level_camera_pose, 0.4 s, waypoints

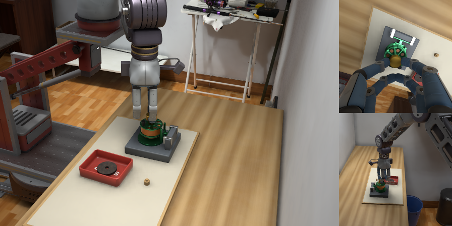R -42 456 767, 0 100 0, 9 0 -100, 19, tips 18 -17 146, 18 18 146, -18 5 142, -18 -5 141. Base. Camera 561, 2 51 86, 100 -4 0
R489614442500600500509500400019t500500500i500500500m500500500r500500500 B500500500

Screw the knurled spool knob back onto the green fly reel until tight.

R490614444500600500466500406005t500529485i500461477m500475483r500525484
